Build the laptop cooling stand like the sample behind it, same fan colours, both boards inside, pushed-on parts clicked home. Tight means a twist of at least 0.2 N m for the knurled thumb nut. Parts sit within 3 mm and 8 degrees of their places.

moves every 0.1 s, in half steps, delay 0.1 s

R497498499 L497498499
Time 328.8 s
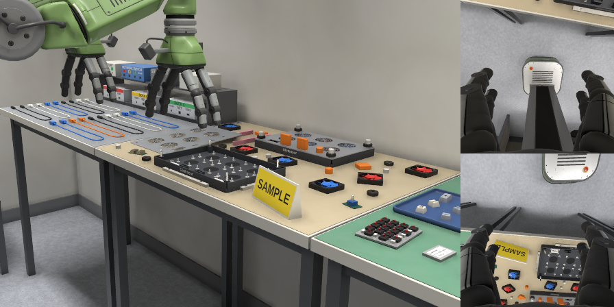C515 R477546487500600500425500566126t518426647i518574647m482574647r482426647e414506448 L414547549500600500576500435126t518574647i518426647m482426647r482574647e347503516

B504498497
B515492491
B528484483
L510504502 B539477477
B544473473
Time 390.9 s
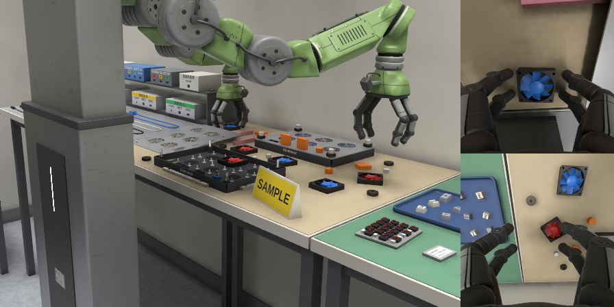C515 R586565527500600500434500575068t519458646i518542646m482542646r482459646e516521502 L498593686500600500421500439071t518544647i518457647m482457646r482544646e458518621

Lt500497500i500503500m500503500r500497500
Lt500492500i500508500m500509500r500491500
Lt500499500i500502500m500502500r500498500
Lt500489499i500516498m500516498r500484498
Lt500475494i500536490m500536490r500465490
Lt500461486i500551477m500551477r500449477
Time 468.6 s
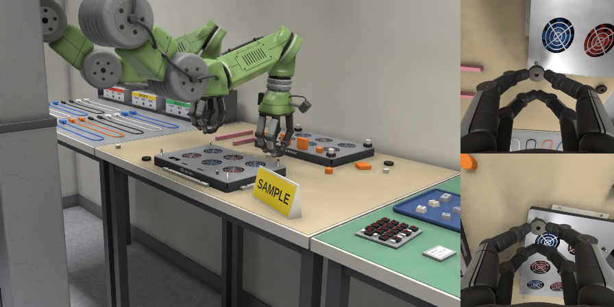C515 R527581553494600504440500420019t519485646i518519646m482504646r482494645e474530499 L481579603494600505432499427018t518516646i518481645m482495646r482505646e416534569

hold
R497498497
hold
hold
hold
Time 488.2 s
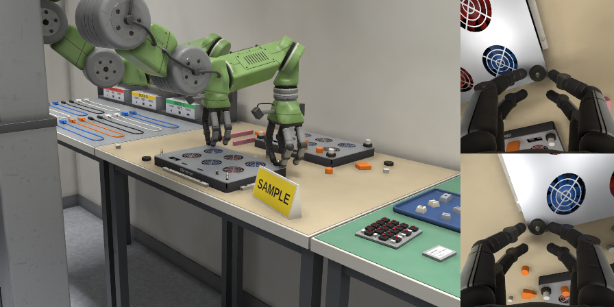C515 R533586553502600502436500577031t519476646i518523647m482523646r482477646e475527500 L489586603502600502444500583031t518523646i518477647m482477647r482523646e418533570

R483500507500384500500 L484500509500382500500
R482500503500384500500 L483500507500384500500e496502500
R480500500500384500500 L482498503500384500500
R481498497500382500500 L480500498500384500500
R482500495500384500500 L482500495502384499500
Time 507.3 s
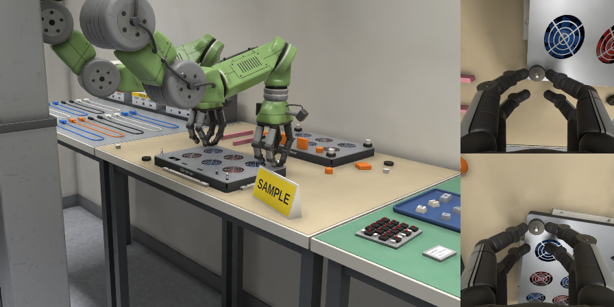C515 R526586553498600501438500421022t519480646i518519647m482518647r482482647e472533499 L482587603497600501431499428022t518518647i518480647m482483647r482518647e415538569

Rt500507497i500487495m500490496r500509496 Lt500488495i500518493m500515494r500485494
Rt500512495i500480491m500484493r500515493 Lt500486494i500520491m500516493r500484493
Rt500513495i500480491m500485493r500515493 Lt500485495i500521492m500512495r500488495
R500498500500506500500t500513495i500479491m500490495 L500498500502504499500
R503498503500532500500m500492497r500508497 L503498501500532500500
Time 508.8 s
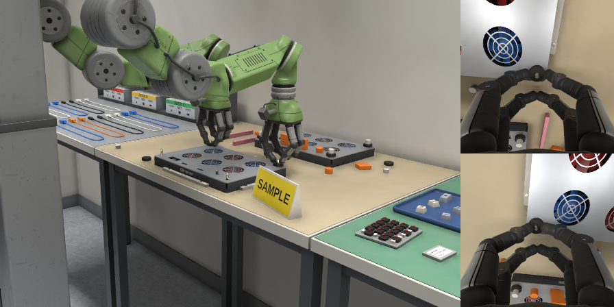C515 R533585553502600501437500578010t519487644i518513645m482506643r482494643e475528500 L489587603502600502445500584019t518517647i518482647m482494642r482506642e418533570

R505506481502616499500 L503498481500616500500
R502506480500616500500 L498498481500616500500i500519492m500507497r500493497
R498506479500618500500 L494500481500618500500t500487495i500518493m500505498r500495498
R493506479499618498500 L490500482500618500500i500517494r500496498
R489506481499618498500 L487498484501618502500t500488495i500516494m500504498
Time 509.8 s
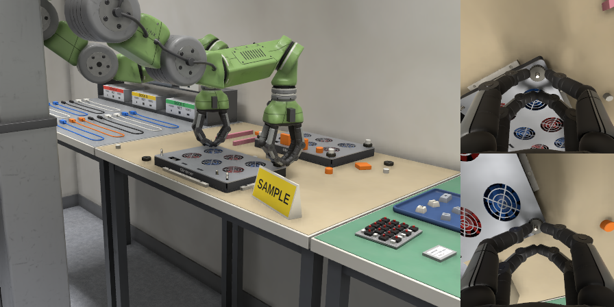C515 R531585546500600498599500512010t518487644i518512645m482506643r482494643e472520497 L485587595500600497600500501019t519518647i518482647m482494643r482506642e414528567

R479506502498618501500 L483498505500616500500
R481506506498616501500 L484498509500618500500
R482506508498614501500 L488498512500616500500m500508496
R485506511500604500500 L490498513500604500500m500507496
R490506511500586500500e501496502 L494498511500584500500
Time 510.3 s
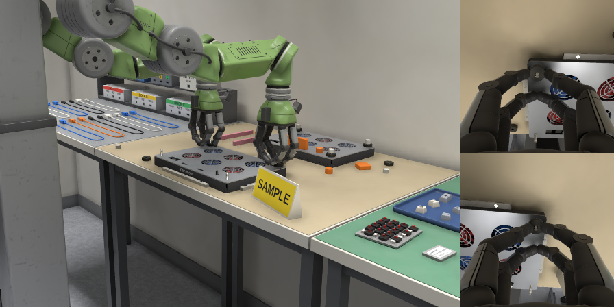C515 R527585547498600499559500420010t518487644i518513645m482506643r482494643e471515497 L481587598497600498551500414019t519517647i518482647m482494643r482506643e412525567

R492504506501550502500 L496498506500550500500t500487495i500519493m500506497r500494497
R494504502501518502500 L499498503500520500500
hold
hold
R497498499500500500500
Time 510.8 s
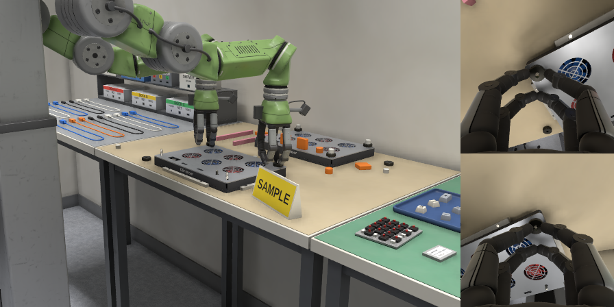C515 R526585548498600500532500405010t518487644i518513645m482506643r482494643e471515497 L481587599497600499522500403019t519517647i518482647m482494643r482506643e412524568

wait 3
Rt500509497i500483492m500491496r500509496 Lt499489496i501516494m500505498r500495498
Rt500506498i500488495m500496498r500504498 Lt500495498i500507498m500502499r500498499
Rt500498501i500499499m500507502r500494502 Lt500501500i500499500m500499500r500501500
R500500500t500491502i500509501m500516504r500485504 Lr500501500
Rt500490502i500511501m500517504r500484504 Lt500502500i500499500m500498500r500502500
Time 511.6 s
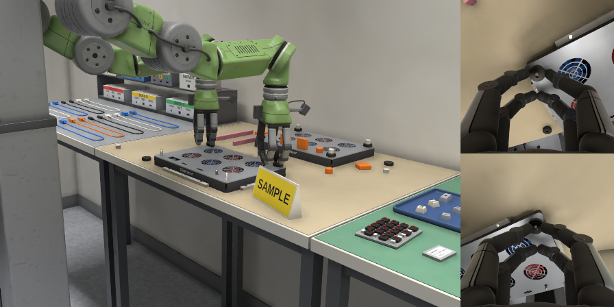C515 R526585548498600500532500405012t518485645i518513645m482511645r482489644e471515497 L481587599497600499522500403023t519519647i518480647m482493643r482507643e412524568

Rt501489502i500511501m500512502 Lt500502500i500498500m500498500r500502500
Ri500506501 Lt500504500i500496500m500495501r500505501
Rt500499500i500502500 Lt500504500i500495499m500489502r500511502
R497498499 Li500498500m500488503r500512503
Li500500499m500490502r500510502
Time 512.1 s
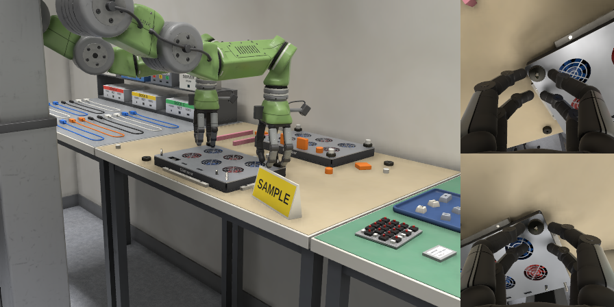C515 R526585548498600500532500405032t518476647i518524647m482523647r482477647e471515497 L481587599497600499522500403032t519523647i518476647m482483645r482517645e412524568

R497498499500498500500 L497500499500498500500i500501500m500494502
R498496496498478501500 L498498496503480501500r500503501
R499494494496452500500 L499494494504456500500m500498501r500502501
R503494492497426499500 L502494490503436501500
R507498491499410498500 L504498489503422501500m500499500
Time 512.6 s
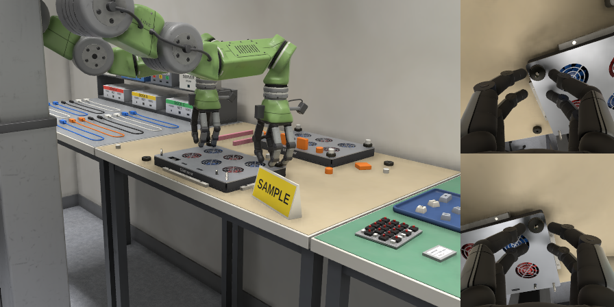C515 R526585547499600497560498420032t518476647i518523646m482523647r482477647e471516497 L481586598496600500549502413031t519524647i518476647m482477647r482523647e412525567

R509502490499404498500 L507498491500416500500
R511504491500402500500 L509500490500414500500
R510506493500410500500 L508504492500422500500
R509508496500424500500 L508506494502434499500
R506506498500452500500 L506504498500458500500
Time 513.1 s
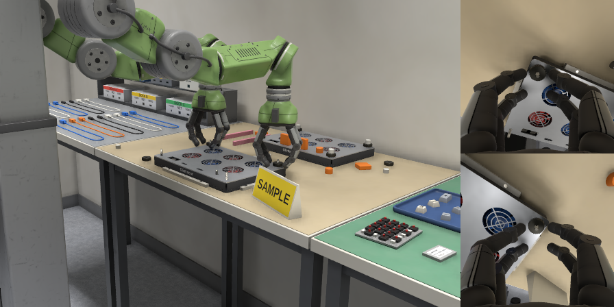C515 R529586546501600497599498489032t518476647i518524646m482523647r482477647e471519496 L484587596497600498594503466031t519523647i518476647m482477647r482523647e414528567

R502502499500480500500
L497502499
Lt499500500
L496502500500500500500
R497500499
R495500498
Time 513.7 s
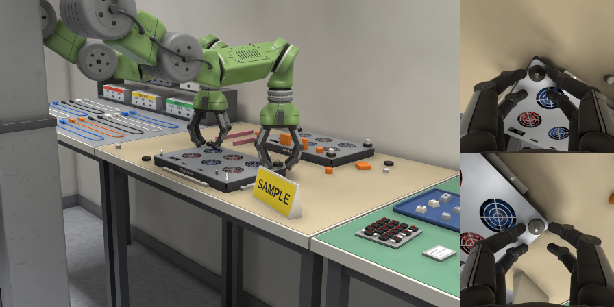C515 R530587546502600497600498497032t518476647i518524646m482523647r482477647e471520496 L484587596497600498596502473031t518524647i518476647m482477647r482523647e415528568

R495500498
hold
hold
Rt500504500i500496500m500496500r500505500 Lt500496500i500505500m500505500r500495500
Rm500495500 Lt500495500
R500500500t500504500i500495500m500495500r500506500 L497500499i500505500m500505500r500495500
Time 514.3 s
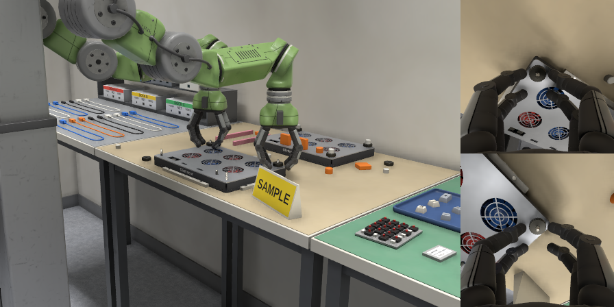C515 R529587545502600498600498497028t518478646i518522646m482522647r482479647e471520496 L484587596497600498596502473027t518522647i518479647m482479647r482521647e415528568

Rt500504500i500495500m500495500r500506500 Lt500495500i500506500m500505500r500495500
Rt500504500i500501500m500495500r500506500 Lt501500500i500501500m500505500r500495500
Rt500499500i500501500m500495500r500506500 Lm500505500r500495500
Rt500499500m500495500r500506500 Lm500505500r500494500
Rm500495500r500506500 Lm500505500r500495500
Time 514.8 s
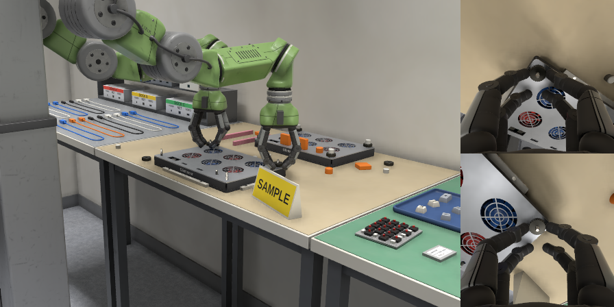C515 R529587546501600498600498497023t518481647i518521647m482515647r482487647e471520496 L484587596497600498596503473023t519520647i518481647m482485647r482515647e415528568

Rm500495500r500506500 Lm500505500r500494500
Rm500495500r500506500 Lm500506500r500494500
Rm500495500 Lm500506500r500494500
Rm500495500 Lt500496499i500507498m500505498r500495498
Rt500511496i500484494m500485492r500516491 Lt500483493i500526488m500522486r500477486
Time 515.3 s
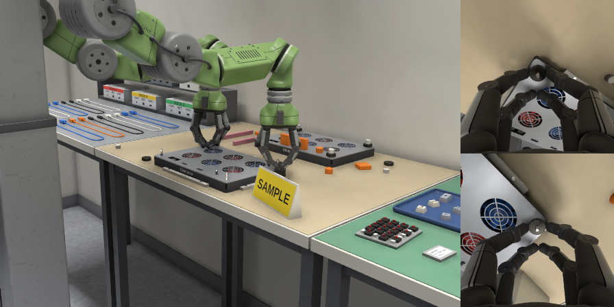C515 R530587546502600498600498497024t518481646i518521647m482508647r482494648e471520496 L484587596497600498596503473022t519520647i518481647m482493647r482506647e415528568

Rt500523489i500466483m500469479r500533477 Lt500471485i500541475m500537472r500463471
Rt500533480i500454469m500457463r500544461 Lt500466480i500546468m500542465r500458464
Rt500532481i500455470m500458465 Lr500459466
Rr500543463
Rm500459466 Lt499468482m500541467
Rt500531482
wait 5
R497498499500504500500 L497498499500504500500
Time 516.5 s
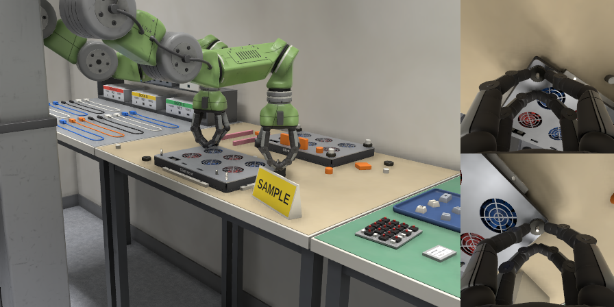C515 R529587546502600497600498497018t518484645i518517645m482505645r482497646e471520496 L484587596497600498596503473017t518517645i518483646m482495645r482504645e415528568

R496498500500514500500 L496498500500516500500
R494498501500526500500 L494498501502528499500
R494498501500534500500 L492498501502536499500
R492498501502540499500 L492498501500540500500
R492498501501542497500 L493498503500540500500
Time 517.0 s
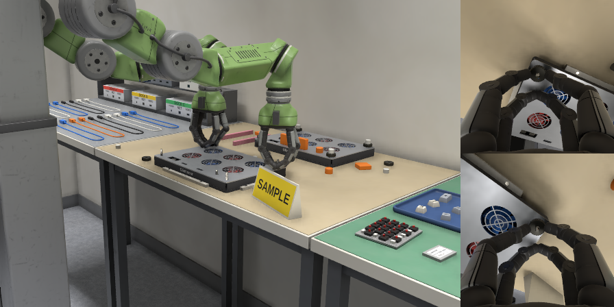C515 R528587546501600497597498474018t517484645i518517645m482505645r482497646e470519496 L483587596496600499587503450018t518517645i518483646m482495645r482504645e414527567

R492498501500542500500e500500500 L493498503500540500500
R492498501500542500500e501504502 L493498503500542500500
R494498501500542500500e501498502 L493498505500542500500e500498500
R494498502500542500500e501498502 L495498504500542500500e498494501
R494498502500542500500 L495498504500542500500
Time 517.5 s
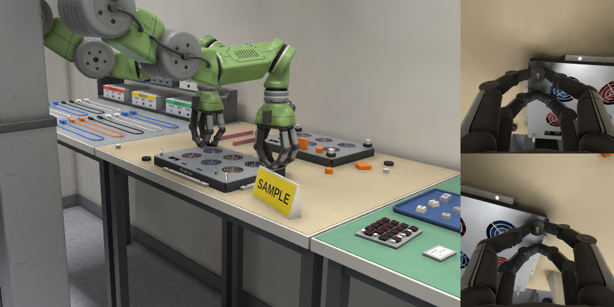C515 R527587546500600497581498441018t516484645i518517645m482505645r482497646e470519496 L482587597496600500563502422018t519517645i518483646m482495645r482504645e413526567

R494498502500544500500 L495498504500542500500
R495498504500544500500 L495498504500542500500
R495498504500544500500 L495498504500542500500
R498498505499542498500t502531482i499457471 L495498504500542500500
R499498507501542497500i499457471 L492506501498542501500t500473485i500541472m500540468r500460467
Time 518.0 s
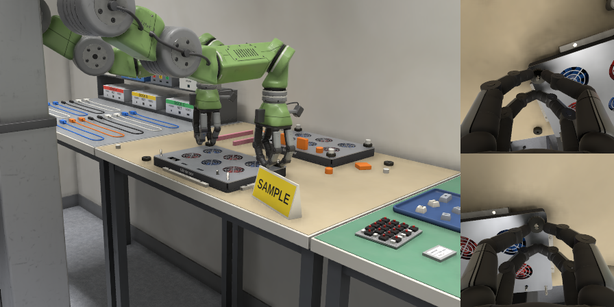C515 R525587547498600497556498417016t516484645i518516645m482505645r482497646e470517497 L482586599497600501534502406009t519513644i518487645m482495645r482504645e413525567

R501498508501542497500i499458471 L493506503499540503500t499473484i500541471m500541467r500459466
R506496508502536499500i498460473 L494506502499536503500
R509496507500528500500t502530483i498461473 L496508500499528503500
L495508498
hold
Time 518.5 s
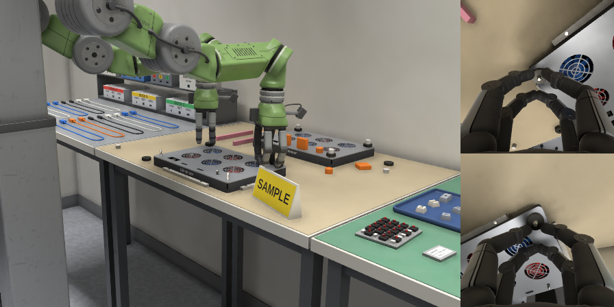C515 R523587548497600497529498404010t517486644i518512644m482505645r482497646e470516497 L481586600498600502504502400008t522513644i518488644m482495645r482504645e413524568

hold
R502500499500500500500 L502500499500500500500
hold
hold
Rt501519488i500468478m500457465
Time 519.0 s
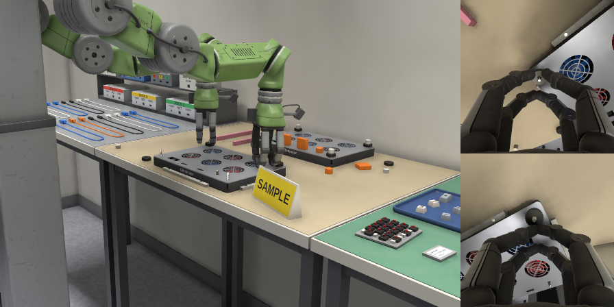C515 R522587548496600497528498404000t517496640i518506641m482506645r482497645e470516496 L482586601499600503504503400008t520513644i518489644m482495645r482504645e413524568

hold
Rt501515491i500472482m500462471r500538470 Lt498476487i500535477m500536473r500465473
Rt501501499i500491495m500484489r500515489 Lt499490495i500517491m500514490r500486490
Rt501485505i500512504m500511500r500487500 Lt499505501i500494501m500488500r500512500
Rt501480506i500519505m500520501r500478501 Lt499510502i500487502m500480501r500521501
Rt501477506i500519505 Lt499512503i500485503m500481503r500520503
Rt501478507r500487502 Lt498511503i500490502r500513502
Rt501490503i500504501m500504501 Lt499504501
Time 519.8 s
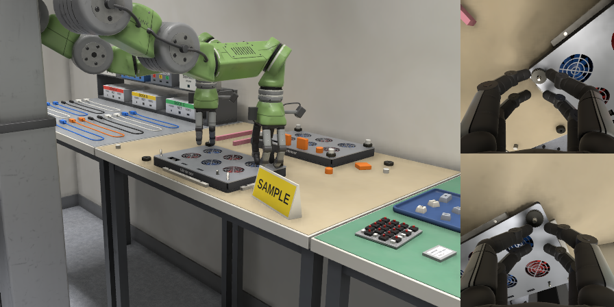C515 R523587548497600497528498404029t518477645i518523646m482523646r482477646e470516497 L482586600498600502504502400029t519523647i518478647m482478646r482523646e413524568

Rt501497501i500498500m500499500r500502500 Lt499499500m500499500r500501500
Rt500506498i500488496m500489497r500512496
Rt500514495i500479492m500480493r500521492 Lr500499500
R502496499t500517494i500478491m500478491r500522491 L497494497i500501500m500501500
R510480502499500498500t500496502i500509503m500508503r500491503 L492486497499500503500
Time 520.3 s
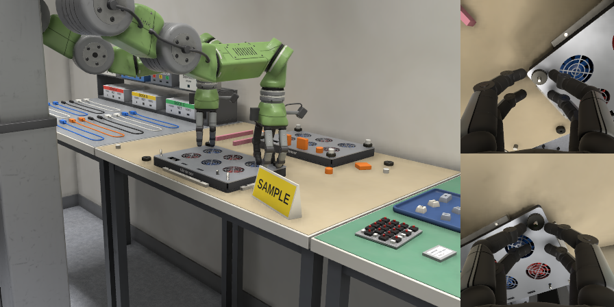C515 R524587548497600497529498404017t518481644i518514643m482511642r482490642e470516497 L482586600498600502504502400032t518524647i518476647m482475647r482525647e412524567

R511474504t500494503i500512504m500516506 L492486497r500499500
R505482502501500497500t500493503i500514504 L495492498
Rt500497501i500505501r500493502
Rt500501500
Ri500498499
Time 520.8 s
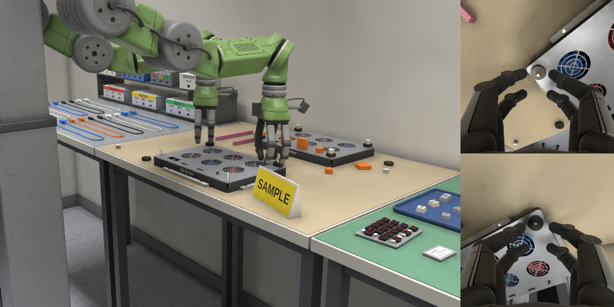C515 R525584549498600497528498404033t518476647i518525647m482523647r482477647e471515497 L481584600497600502504502400031t518524647i518477647m482476647r482523646e412523567

Rt500501500
Ri500499500
R501498497500480500500 L497498497500482500500
R505498496500450500500 L493498490500452500500
R506500493500424500500 L495500485500424500500
R506504489500408500500 L502504484500408500500
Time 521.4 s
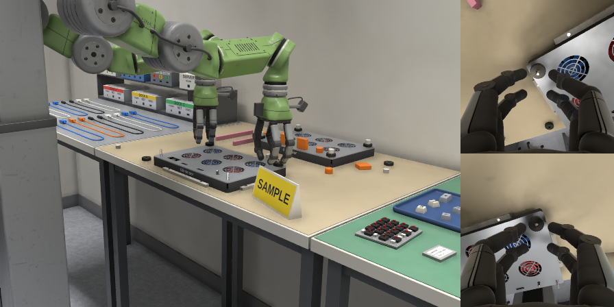C515 R526584548499600497557498418031t518477647i518524647m482523647r482477647e471516497 L480584598496600501535502406031t518524647i518477647m482476647r482523646e412524567

R510506487500402500500 L508506488500402500500
R511506491500400500500 L508506488500400500500
R512508493500406500500 L509508492502406499500
R511512495500418500500 L508512494502416499500
R506510498500444500500 L505510496500444500500
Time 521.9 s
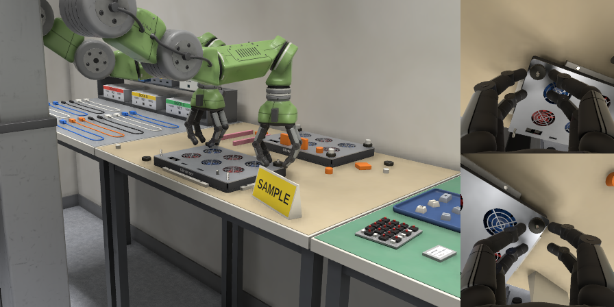C515 R530586546501600497599498488031t518477647i518524647m482523647r482477647e471520496 L483586596497600498593503464031t518524647i518477647m482476647r482523646e414528567

R502504499500474500500 L501504497500474500500
hold
hold
R497500499t500504500i500497500m500497500r500503500 L500500500t500496500i500504500m500503500r500497500
Rt500505500i500495500m500495500r500505500 Lt500494500i500505500m500505500r500495500
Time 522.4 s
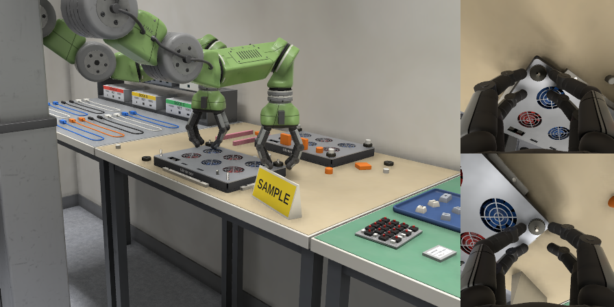C515 R530587546502600498600498500030t518478647i518523647m482523647r482477647e471520497 L483587596497600498597503475029t518523647i518478647m482477647r482523646e414528567

Rt500505500i500495500r500505500 Li500505500
R499500498t500505500i500495500m500495500r500505500 Lt500494500i500506500m500505500r500495500
Rt500501500i500499500m500495500r500505500 Lt500499500i500501500m500505500r500495500
Rm500495500r500505500 Lm500505500r500495500
Rm500495500r500505500 Lm500505500r500495500
